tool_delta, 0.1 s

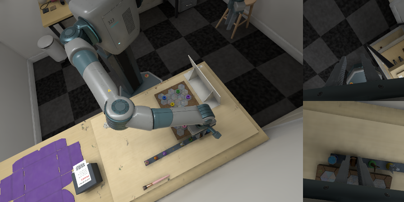R 161 828 121, 9 98 -19, -90 0 -44, 20. L 417 723 825, 0 100 -1, 1 -1 -100, 42. Base. Camera 1700, -13 91 38, 99 14 0

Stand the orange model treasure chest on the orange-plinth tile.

R502500485500500500480 L500500500 B500500500
